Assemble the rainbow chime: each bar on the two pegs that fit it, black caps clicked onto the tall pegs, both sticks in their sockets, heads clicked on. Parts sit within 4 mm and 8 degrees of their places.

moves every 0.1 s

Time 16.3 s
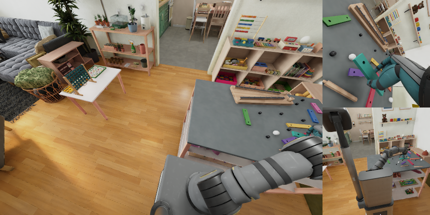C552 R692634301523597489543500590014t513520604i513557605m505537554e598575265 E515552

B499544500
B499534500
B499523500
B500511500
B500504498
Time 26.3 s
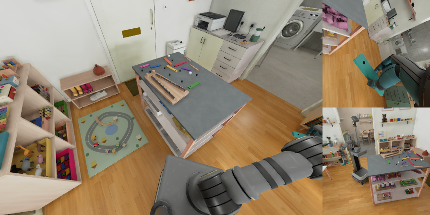C552 R692634301523597489543500590014t512521604i513557605m505537554e597575265 E515552

B510552415
B510550418
B510548420
B509546424
B508544428
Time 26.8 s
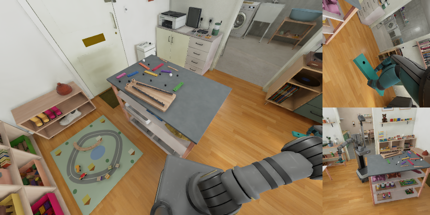C552 R692634301523597489543500590014t512521604i513557605m505537554e597575265 E515552

B508541434
B507538439
B506534444
B505530450
B505526457
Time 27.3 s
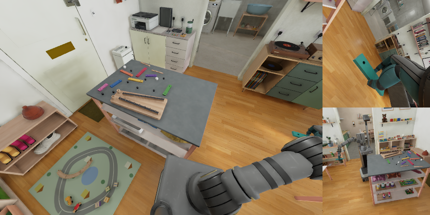C552 R692634301523597489543500590014t512521604i513557605m505537554e597575265 E515552

B504522463
B503518470
B502514478
B501509486
B500505493
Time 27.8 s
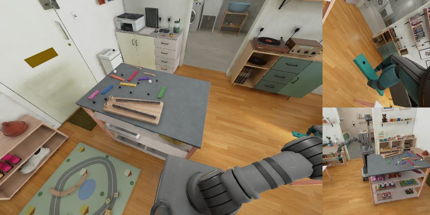C552 R692634301523597489543500590014t512521604i513557605m505537554e597575265 E515552

hold
hold
hold
R495492502500498500500
R487485504500497500500
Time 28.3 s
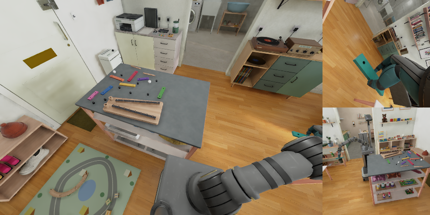C552 R692634301523597489543500591014t512521604i513557605m505537554e597574265 E515552

R470482509500494500500
R454485513500492500500
R441492517500489500500
R435497519500488500500t501508498i501492498
R432501520500487501500t502510498i502490498m500501499
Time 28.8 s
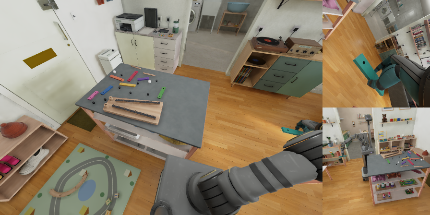C552 R673629307525596492531499595014t512521604i513557605m505537554e584561263 E515552

R432503520500487501500t502511497i502489497
R432503520499487501500t502512497i502487496
R432503519499487501500t501514497i501486496
R432503520500486501500t501515496
R432503520500485501500i502486496
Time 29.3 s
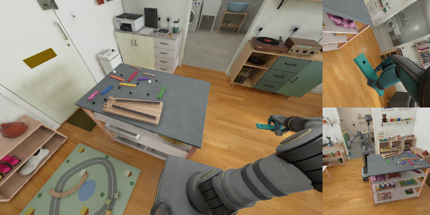C552 R644630316526597497512500599014t513521604i512557605m505538553e568551258 E515552

R433503519500485501500
R433503519500485500500
R433503519500485501500
R433504520500485501500
R433503520500485501500
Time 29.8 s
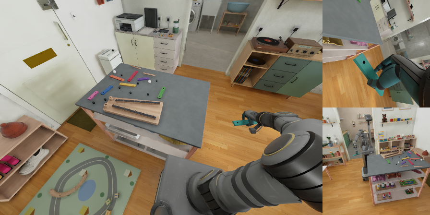C552 R615631324526597503490500599013t513521604i513557605m505538553e555547255 E515552

R433503520500485500500
R433503519500484500500
R433503519500484501500
R433503519500484501500
R434503519500484501500
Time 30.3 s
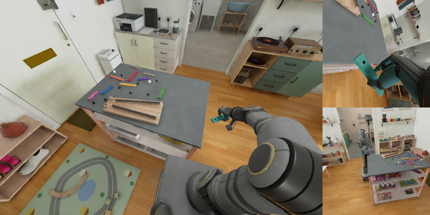C552 R586632333525597509467500595013t513521604i513557605m505538553e546546251 E515552

R433503519500484500500t501513496i502487496
R434503520500484500500t500511497i501489497
R433503520500484500500t501510498i501490498m500500499
R434503520500484501500t501508498i501492498
R434502520500484501500t501507498i501493498
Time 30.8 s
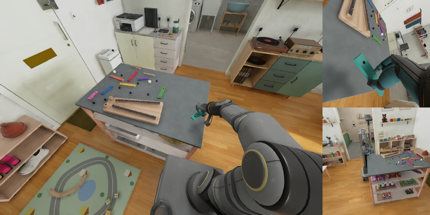C552 R557634342522596514446500584014t513521604i513557605m505538552e544546252 E515552

R434502519500484501500t501508498i501491498
R433503520500484501500t500510498i501490498
R433503520500485501500t500509498i501491498
R433503520500485501500t500510498i501490497
R434502520500485500500t501512498i501488497
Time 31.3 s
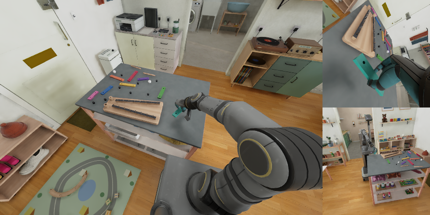C552 R528635351518597518428500570014t512521604i513557605m505538552e548547260 E515552

R434502520500485500500t502513497i502487496
R433502520500485500500t501515496i502486496
R433503520501485501500
R433503519501486501500t501515496
R434503519501486501500
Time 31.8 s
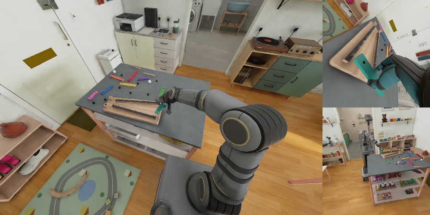C552 R499637359514597522414500552014t512521604i512556605m505538552e546552276 E515552

R434503519500486500500
R434503520500487500500
R434503520500487500500
R434503520501488501500
R436504519501488501500
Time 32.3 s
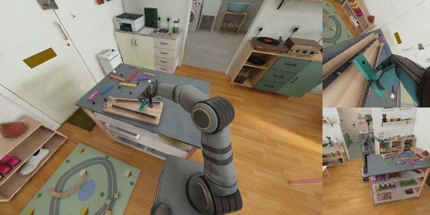C552 R470638368510597523406501534013t512521604i512556605m505538552e534564291 E515552

R442507517501489501500
R451510515500491501500
R466513510500493501500
R481514506
R493510503501498501500
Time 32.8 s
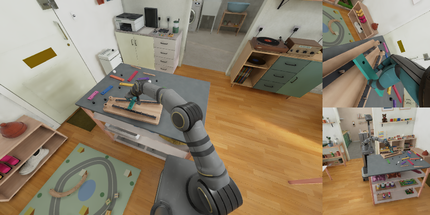C552 R450643373506597524402501522013t512521604i512556605m505538552e522580300 E515552

Rt501510498i502490498
Rt500506499i501494499
R501499500m500500501
hold
hold
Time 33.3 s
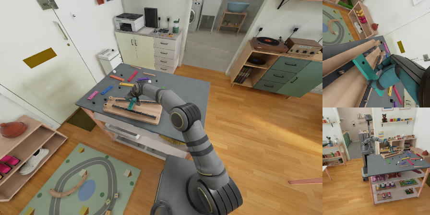C552 R449644374505597525402500521014t512521605i513557606m505538553e522581300 E515552

hold
hold
R502498500
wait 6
R499500496500500503500
R497501493500500505500
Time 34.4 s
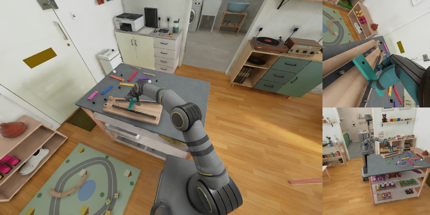C552 R449644373504597525402498521014t512521605i513557606m505538553e522581300 E515552

hold
R499501496
R500500499500500501500
hold
R501501500
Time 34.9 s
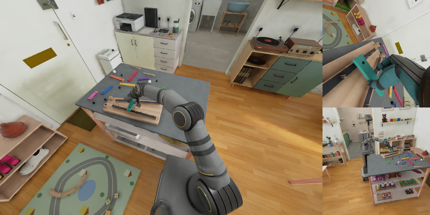C552 R448645372501597525402495521014t512521605i513557606m505538553e523579300 E515552

R501503500
R501505500
R501506500
R501507500
R501507500
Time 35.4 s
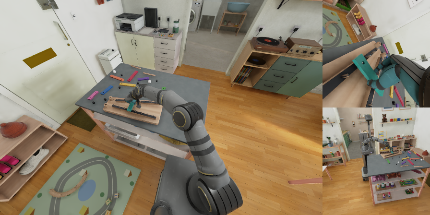C552 R448647372501597525402495521014t512521605i513557606m505538553e523580301 E515552

R501507500
R501505500
R501503500
hold
hold
hold
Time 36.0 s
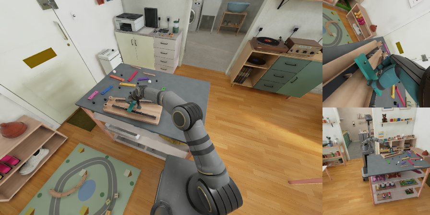C552 R448649372501597525402495521014t512521605i513557605m505538553e523581301 E515552

R501502500t500503499i500497499
R501503500t500499500i500499500
R501503500i500501500
R501500500t500499500i500502500
R501494499t500498500i500503500
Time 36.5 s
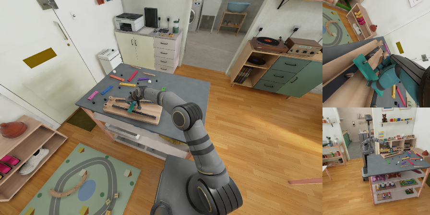C552 R448650372501597525402495521017t512519605i512559606m505538553e523582301 E515552

R501486499
R501477499t500499500m500499502
R501471500m500499504
R501469500m500500505
R501471500m500500505
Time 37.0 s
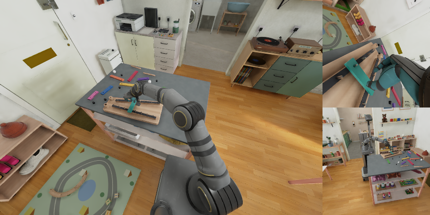C552 R448640372501597525402495521019t512518605i512561606m505537558e524578299 E515552

R501480500m500500505
Rm500499503
Rm500500502
R501499500
Rm500500501
hold
B500498503
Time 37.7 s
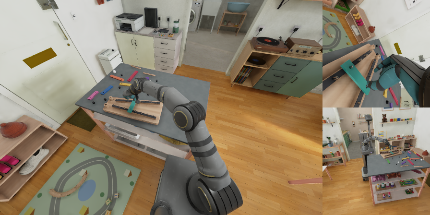C552 R448637372501597525402495521019t512518605i512561606m506536562e524577299 E515552

B500495510
B500491518
B500488525
B500484532
B500480540
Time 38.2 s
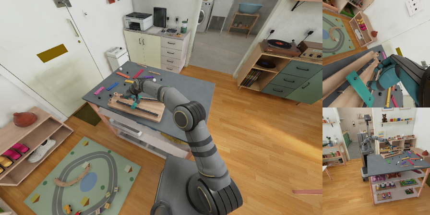C552 R449637372501597525402495521019t512518605i512561606m506536562e524577299 E515552

B500476547
B501474553
B501471558
B501468564
B501465569
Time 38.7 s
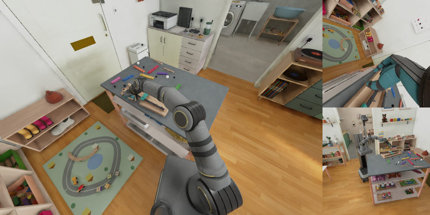C552 R448637372501597525402495521019t512518605i512561606m506536562e524577300 E515552

B502463574
B502461578
B502460582
B502458584
B503457586
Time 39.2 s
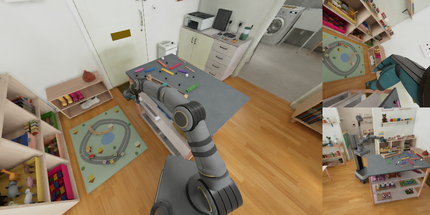C552 R448637372501597525402495521019t512518605i512561606m506536562e524577300 E515552

B503456588
B503456589
B502456589
B502456588
B502456587
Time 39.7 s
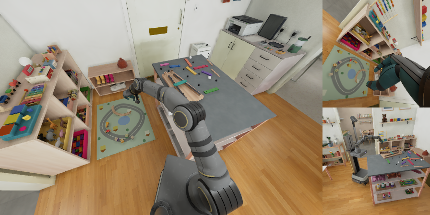C552 R448637372501597525402495521019t512518605i512561606m506536562e524577300 E515552

B503457586
B503459584
B502460580
B501462576
B501464572
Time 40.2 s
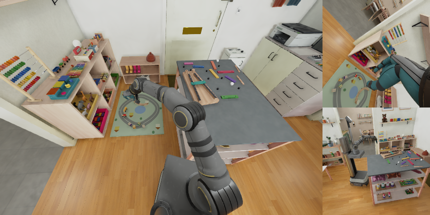C552 R448637372501597525402495521019t512518605i512561606m506536562e523577300 E515552

B502466568
B501469563
B501472557
B501475550
B501478544
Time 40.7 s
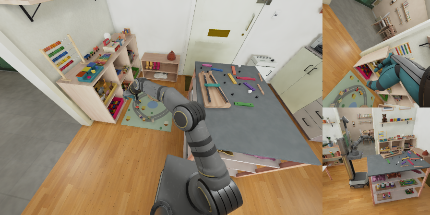C552 R448637372501597525402495521019t512518605i512561606m506536562e523577299 E515552

B500481537
B500485530
B500489523
B500493515
B500496508
